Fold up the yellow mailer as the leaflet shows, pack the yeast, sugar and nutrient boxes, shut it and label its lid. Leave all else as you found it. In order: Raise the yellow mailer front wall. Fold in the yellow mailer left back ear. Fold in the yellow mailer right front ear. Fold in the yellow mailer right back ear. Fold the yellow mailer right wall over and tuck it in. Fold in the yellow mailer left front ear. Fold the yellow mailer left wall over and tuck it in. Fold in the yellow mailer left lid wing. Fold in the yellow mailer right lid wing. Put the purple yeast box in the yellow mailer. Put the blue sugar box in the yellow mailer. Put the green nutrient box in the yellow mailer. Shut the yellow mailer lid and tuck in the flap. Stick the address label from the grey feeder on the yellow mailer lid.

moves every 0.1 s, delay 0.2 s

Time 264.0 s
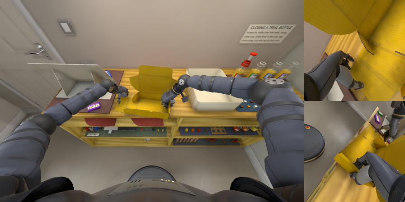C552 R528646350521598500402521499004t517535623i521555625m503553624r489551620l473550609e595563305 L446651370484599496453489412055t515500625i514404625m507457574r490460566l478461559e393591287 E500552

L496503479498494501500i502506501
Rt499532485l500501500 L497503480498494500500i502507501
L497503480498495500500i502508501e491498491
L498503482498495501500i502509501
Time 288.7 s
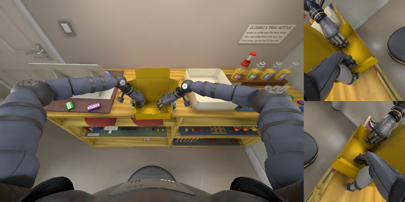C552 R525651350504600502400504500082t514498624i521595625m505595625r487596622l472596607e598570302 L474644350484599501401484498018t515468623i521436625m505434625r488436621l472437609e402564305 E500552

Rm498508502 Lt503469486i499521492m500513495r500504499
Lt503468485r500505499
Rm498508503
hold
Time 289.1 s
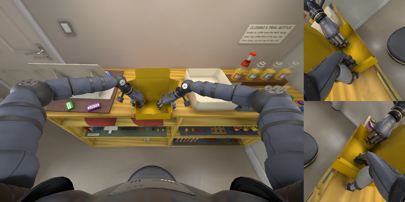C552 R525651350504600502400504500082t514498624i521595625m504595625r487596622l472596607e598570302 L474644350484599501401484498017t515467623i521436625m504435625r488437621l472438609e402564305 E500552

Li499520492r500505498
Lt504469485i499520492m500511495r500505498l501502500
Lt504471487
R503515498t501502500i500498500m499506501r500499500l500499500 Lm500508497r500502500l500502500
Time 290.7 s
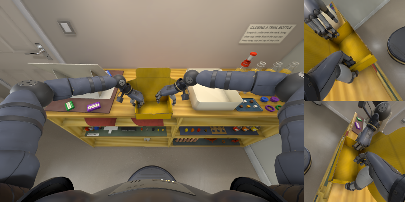C552 R520628345503600500404503529078t515500624i521593625m504594626r487594622l472595607e605552300 L473645351484599501401484498004t515462622i521443624m504442623r488442620l473442609e402564305 E500552

R483500486500525506500e506529494 L500509500
R482499486501527506500e501533496
R481499485501529506500
R479499484501529506500
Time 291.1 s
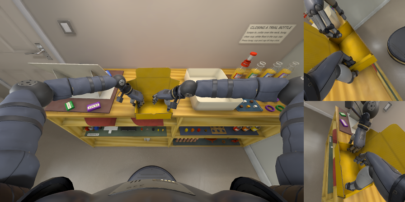C552 R511627337494600501423495564078t515500624i521593625m504594626r487594622l472595607e606560297 L473645351484599501401484498004t516461622i521443624m504442623r488442620l473442609e402564305 E500552

R478499485501528506500
R476500487501525506500
R473503490501521505500
R468507495501514503500e459520515
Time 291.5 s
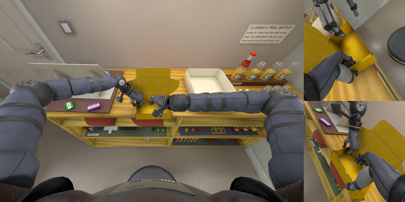C552 R502626329487599506456488589078t515500624i521593625m504594626r487594622l472595607e598574300 L473645351484599501401484498004t515461622i521443624m504442623r488442620l473442609e402564305 E500552

R464509500500508501500e457515515
R461511504e457513512
R462513505500501500500e460511509
R475509504
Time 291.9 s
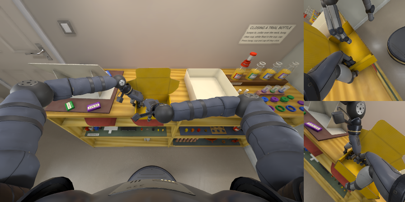C552 R488629327485598510473486595078t515500624i521593625m504594626r487594622l472595607e581582306 L473645351484599501401484498004t516461622i521443624m504442623r488442620l473442609e402564305 E500552

R491504502
hold
hold
hold
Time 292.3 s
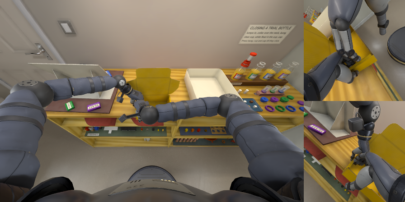C552 R479631328485598510474486595078t515500624i521593625m504594626r487594622l472595607e574584307 L474645351484599501401484498004t516461622i521443624m504442623r488442620l473442609e403564305 E500552

hold
R500505502
R501508503
R501509503
R501509503
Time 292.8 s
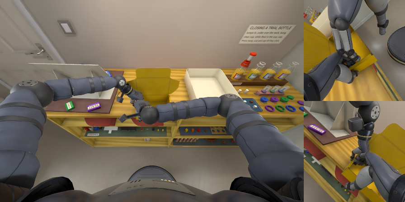C552 R479632328484598511474486595078t515500624i521593625m504594626r487594622l472595607e574584307 L474645351484599501401484498004t515461622i521443624m504442623r488442620l473442609e403564305 E500552

R501510502
R502511501
R503513500
R503516500
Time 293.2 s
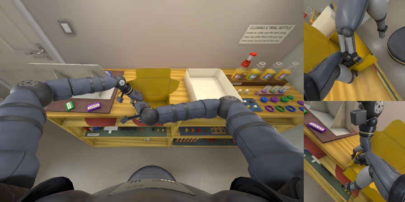C552 R479635329484598511474485595078t515500624i521593625m504594626r487594622l472595607e575586306 L473645351484599501401484498004t515461622i521443625m504442623r488442620l473442609e402564305 E500552

R504519500i500498501
R504522501
R504526501i500495502
R504528502e499505498
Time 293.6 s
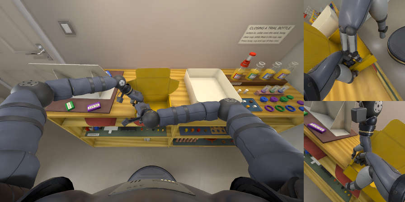C552 R480637328482597515474481595080t515500624i522597624m504594626r487594622l472595607e576588305 L473645351484599501401484497004t515461622i521442625m504442623r488442621l473442609e402565306 E500552

R504527503i499491502
R503523504i499487503 Lt505471486i499518492m500508497
R501515505i498483503
R499507507i498481504
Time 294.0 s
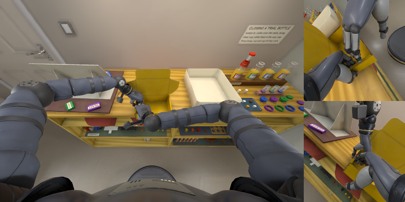C552 R480639328480596518474477594083t515500624i523604623m504594626r487594622l472595607e576589305 L473646352483599501401483497004t515461622i521442625m504441624r488441621l473442609e402565306 E500552

R497499508i497479503
R497494506i498481502
R498489503i498484501e495487508
R499485501
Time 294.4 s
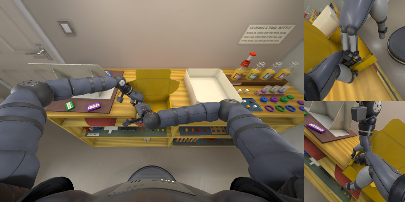C552 R480637329482597515474481595079t515500624i521596626m504594626r487594622l472595607e576588305 L473645351484599501401484497004t516461622i523442625m504441624r488441621l473442609e402564305 E500552

R500488501i500503500
Ri501511499
Ri501511499
Ri501507499
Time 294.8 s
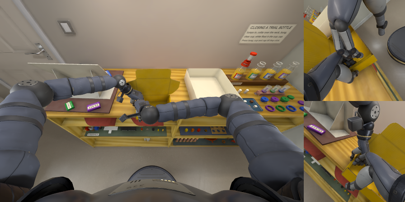C552 R479631329484598511474485595072t515500624i520581627m504594626r487594622l472595607e574583307 L473645351484599501401484497004t516461622i523442625m504441624r488441621l473442609e402564305 E500552

hold
hold
R500501501i500501500
R500501500
hold
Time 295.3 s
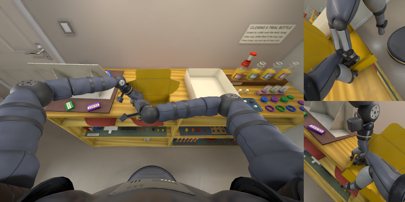C552 R479631329484598510474486595078t515500624i521593625m504594626r487594622l472595607e574583307 L473645351484599501401484497004t516461622i523442625m504441624r488441621l473442609e402564305 E500552

hold
hold
R505501506499499499500 L500506500t502485494i498509496m500504498r500502499
R510501510498498498500 L500504501t500499500i500501500m500501500r500501500
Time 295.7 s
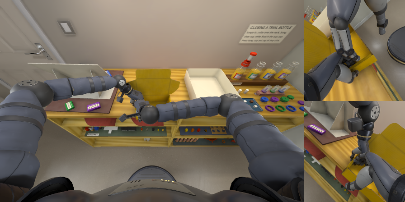C552 R479631328484598511474486595078t515500624i521593626m504594626r487594622l472595607e574583307 L473645351484599501401484497004t516461622i523442625m504441624r488441621l473442609e402564305 E500552

R512500512498498498500 L500502502t500502500i500499500m500499500r500498500l500498500
R512500511499498498500 L499497502t500503500i501498500m500497500r500497500l500497500
R513500513499498497500r500501499 L499482499t500503500i501496500m500496500r500495500l500495500
R514500513499498497500r500501499 L499466495500499499500t500508501i500491500m500492500r500492500l500491500e490480497
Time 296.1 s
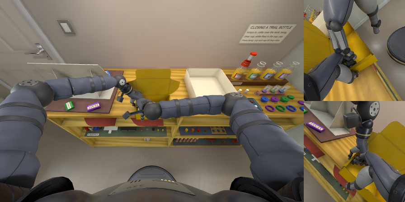C552 R482631331487599508470488595077t515500624i521593626m506592626r487593622l472595607e577581307 L473645351483599500401483497008t516464622i523440625m504440624r488440621l473441609e403564305 E500552

R515502514498499497500m496505499 L497461492499495496500t499516502i499485500m500486501r500489500l499484500e484478493
R517508515496500497500m494505499 L496463491498489492500t499515502i498485500r500488501l499485500
R512506514495498497500m496507499 L491473494497481489500i498488500l500490500
R511502512496498497500m499502500 L484483499494473487500t500505500i499492499
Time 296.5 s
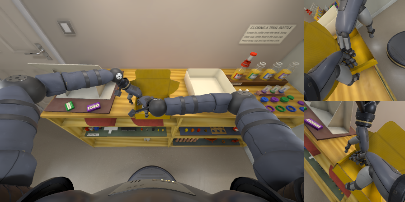C552 R488632335490599508466489593077t515500624i521591626m503593625r487594621l472595607e583578306 L471632349487599494402486487036t515477624i522427625m504426625r488428621l472425609e397557302 E500552

R510500511497498497500m501499500 L480488501492469486500i499498500r499498500
R511500510498498497500m502498500 L480489501492468486500i500503500e471498474
R512500509498498498500 L481489500491468487500e475495476
R512500509498497498500e508491500 L481489500491468487500e477495475
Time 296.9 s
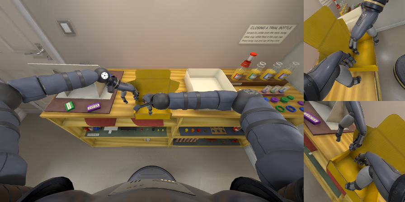C552 R494632340494600504462494593078t515500624i521593626m503594625r487594621l472595607e587575305 L465626349511598482415500447045t515482624i521421625m504424625r487423622l472421609e385557292 E500552

R512500510499497498500e507490500 L481490500491468487500e478495474
R511500510499498498500 L481491500491468486500i500501500e481492476
R511502509499498497500 L481491500491469486500
R511503509499497497500 L482491502491470487500
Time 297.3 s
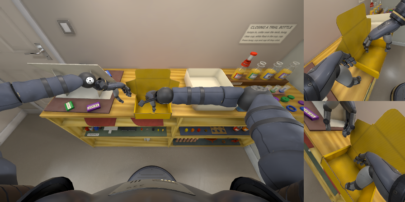C552 R498631343497600502459497591078t515500624i521593626m504593625r487594621l472595607e589572305 L459621349535592481444504417043t515482624i521423625m504424625r487423622l472421609e377554284 E500552

R509511508 L485492508492473488500
R506520507499499499500 L489494517494476488500
R503530506 L493497528497480488500
R500535506 L496499537499483489500
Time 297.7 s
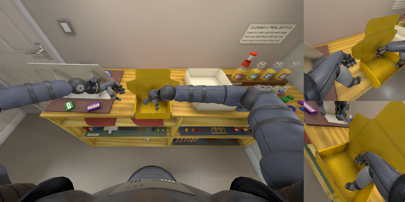C552 R502636348500600500456500590078t515500624i521593626m504593625r487594621l472595607e590572305 L452617353560579492487500401043t515482624i521424625m504424625r487423622l472421609e372550276 E500552

R500535504 L497499541500485490500
R501529502e495513497 L498499542500486490500
R500522500e496509498 L498499543501486490500
R500516500e497508498 L498499540501487490500
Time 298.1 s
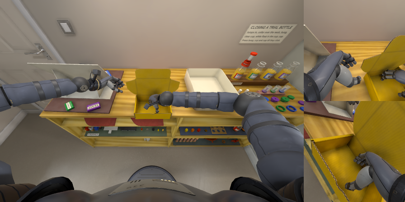C552 R503650349500600499456501590078t515500624i521593626m504593625r487594621l472595607e588579303 L451616370572569507510499401043t515482624i521424625m504424625r487423622l472421609e376552282 E500552

R501512499e499506498 L498500526500492494500
R501512498e499505499 L498501512500497498500
Rm501502502
Rt500501501i501501500m501503502
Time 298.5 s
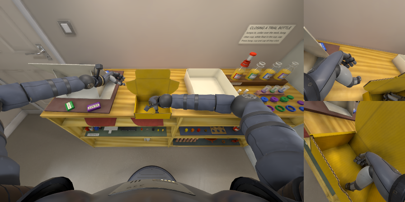C552 R502651351500600501456499590077t515500624i520592626m503592624r487594621l472595607e587580304 L451615382577562516522498402043t515482624i521424625m504424625r487423622l472421609e380557288 E500552

hold
Rm501504502
Rm501505501 L500500501
Rt500502500
Rm501506501
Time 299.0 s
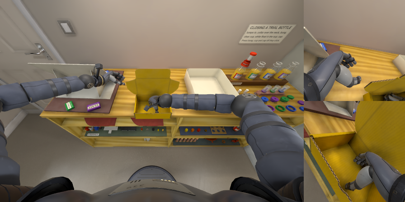C552 R502651351500600501456499590078t515500625i521593626m504591625r487594621l472595607e587580304 L451615382577562516522499402043t515482624i521424625m504424625r487423622l472421609e380557288 E500552

hold
Rm501506501 L500501502
hold
R501513498m502507501 L504503502
L511507502
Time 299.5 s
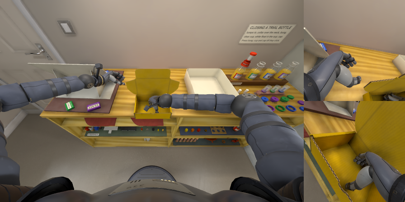C552 R502651350500600501456499590077t515500624i521593626m504592625r487594621l472595607e587580304 L451615381577562516522499402043t515482624i521424625m504424625r487423622l472421609e380557287 E500552

R501514498 L517510502
R501515499m502508502 L519511503500501500500
R501515498499499500500 L515509498501502500500
L506505489503502500500
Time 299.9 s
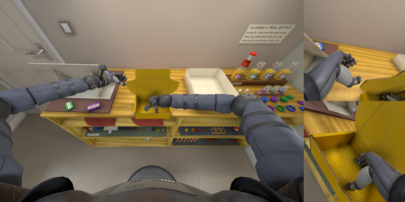C552 R502651351500600501457499590078t515500624i521593626m504591625r487594621l472595607e587580304 L457618381577562516521499402043t515482624i521424625m504424625r487423622l472421609e381564289 E500552

Rm501509501 L499503483504503501500
R501516498t500503501m501510501 L497502481505503501500
L500502481505504501500t500501501
Rm501509501 L503504481504505500500t500502501
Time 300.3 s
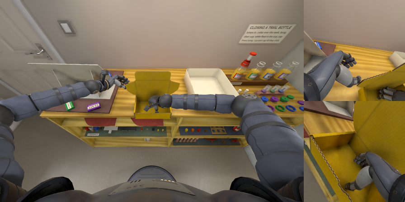C552 R502651351500600501456499590079t515499624i521593626m504593625r487594621l472595607e587580304 L458619375577562517518505402042t515481624i521424625m504424625r487423622l472421609e378569283 E500552

L507504483504506500500
Rt501505500i500498500m500500501 L510506484502507500500t500504500
Rt501513501i499494501m500496500 L515505488499509500500t500505500
Rt501521501i499490501m500493500 L519502495496510500500t500506500
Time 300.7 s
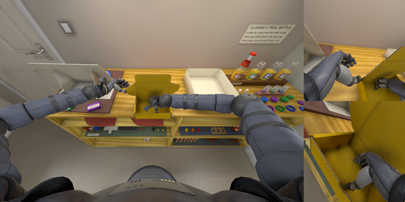C552 R502651351500600501456499590080t514499625i521593626m504595625r487594621l472595607e587580304 L461620366578562514509510401040t515479624i521424625m504424625r487423622l472421609e375572278 E500552

L522500500494510500500t500507500
Rt502518501i500493500 L521499504494508500500
Rt502516500i500494500m500496500 L518499507495507500500
Rt502512500i500497500m500499500 L516500507495507501500t502504501
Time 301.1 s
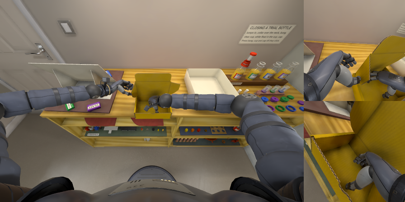C552 R502651351499600500456499590073t513502625i520589626m504591625r487594621l472595607e587580304 L469619364579562499496504400044t514483624i521424625m504424625r487423622l472421609e382555290 E500552

Rt502507500i500499500m500501500 L512500506496505501500
Rt501504500i501501500 L507502504498503501500t503501501
Rt501501500i501502500m500502500 L502503502
Rt501499500 Lt503499500
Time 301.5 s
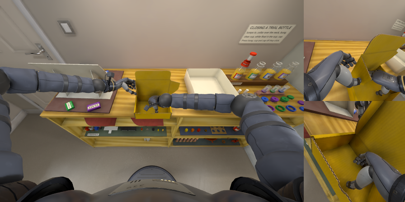C552 R502651351499600500456500590069t514506624i521589626m504590625r487594621l472595607e587580304 L474619365578562490488500401047t514486625i521424625m504424625r487423622l472421609e392543299 E500552

Rt501498501i500503500 Lt503498500
Rm500502501 Lt503498499
Rt501498501 Lt502497499
Rt501497500
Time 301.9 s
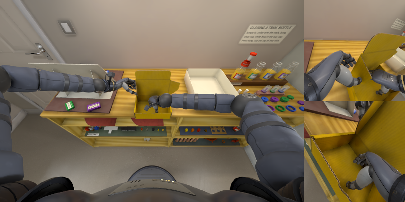C552 R502651351499600500456500590070t514505625i521589626m504591625r487594621l472595607e587580304 L474619365578562490487500401046t515485625i521424625m504424625r487423622l472421609e392543299 E500552

Lt501497500
Ri500501500 L502501503t500495500i500504500m500505500r500506500l500505500
Rt501497500 L505501504
L509501505499500500500t499495500i500504500m500505500r500506500l500505500
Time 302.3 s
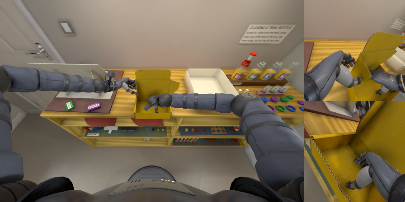C552 R502651351500600500456500590072t514504625i521592626m504591625r487594621l472595607e587580304 L474619365578562490487499401044t516483624i521425625m504425625r487424622l472422609e392543299 E500552

L511502505498500500500t500495500i500504500m500505500r500506500l500505500
L511501505i500504500m500505500r500506500l500505500
L509501505t501500500i500504500m500505500r500506500l500505500
L508501505499500500500i500504500m500505500r500506500l501505500
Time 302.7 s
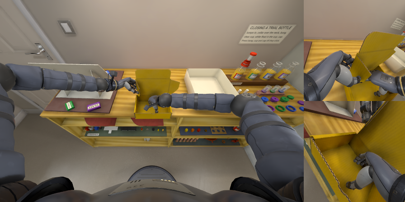C552 R502651351500600500456500590072t514504625i521592626m504591625r487594621l472595607e587580304 L478619366578562489487498401035t515480624i521430625m504431625r487431622l472428609e394542300 E500552

L507501505i500504500m500505500r500506500l501506500
L506501505499500500500i500504500m500505500r500506500l500505500
L506502504t501500500i500504500m500505500r500506500l500505500
L505501504i500504500m500505500r500501500l500505500
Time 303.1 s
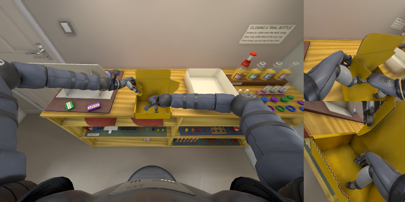C552 R502651351500600500456500590072t514504625i521592626m504590625r487594621l472595607e587580304 L480619367578562488487497401030t514481624i521435625m504438625r487440622l473436609e397542302 E500552

L505501503i500504500m500506500l500505500
L505501504i500504500m500501500l500505500
L505502504499500500500i500505500l500505500
L505502503i500505500l500505500
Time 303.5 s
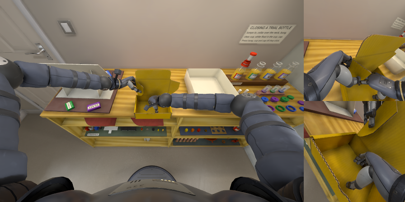C552 R502651351500600500456500590072t514504625i521592626m504590625r487594621l472595607e587580304 L482618368578562488487497401026t513482624i521440625m504443626r487441622l472442609e399542303 E500552

L504501504i500505500
L503501504t502495500i500502500m500501500r500501500l500501500
L503501504t503479496i500507497m500505498r501503499
L503502504t505465490i499513494m501509496r501505498
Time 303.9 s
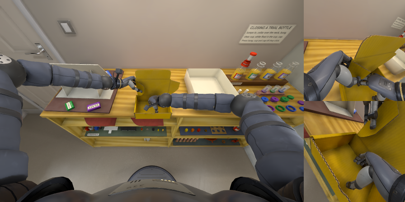C552 R502651351500600500456500590072t514504625i521592626m504590625r487594621l472595607e587580304 L483619369578562487487496401023t513482624i521445626m504442626r487441622l472447609e400541304 E500552

L503502504499499500500t505461485i499518491m501510495r501506498
L502501504t502478491i499515492m500505497r500503499
L502501504t501483494i500517493m500508498l500504500
Lt502484495m500507498
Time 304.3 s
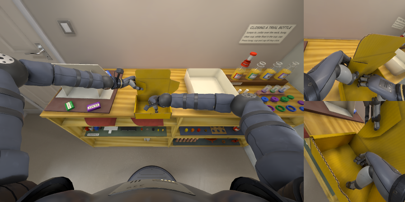C552 R502651351500600500456500590072t514504625i521592626m504591625r487594621l472595607e587580304 L484619369578561488488495401003t514465622i518448624m504447623r488447620l472446609e401542305 E500552

Lt502482494
Lt501486496i500510496m501504498l501500500
L502501500t500496499i499502499m500500499l500498500
L501501499t500500499i498498500m500498500r500499500l500497500
